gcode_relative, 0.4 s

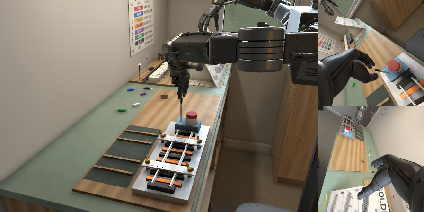R 448 -331 304, 0 0 -100, 57 82 0, 81, tips 13 -10 104, 18 86 105, 3 89 106, -10 87 103, -23 87 86. L 472 191 156, 9 6 -99, 4 100 7, 21, tips 13 -23 104, 20 -56 106, 6 -56 105, -8 -34 55, -18 -33 50. Base. Camera 283 1076 514, 27 -87 -41, -96 -29 0

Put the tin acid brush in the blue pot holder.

T1 M100 (index) 0.0 0.9 -0.3
T1 M100 (ring) -0.1 2.2 -0.9
T2 G91 G1 X-4.4 Y23.0 Z38.8 A-1.4 B1.2 C8.4 S66.7
T2 M100 (thumb) -0.1 22.7 -0.1
T2 M100 (index) 0.0 -22.4 0.1
T2 M100 (middle) -1.0 -22.4 0.1
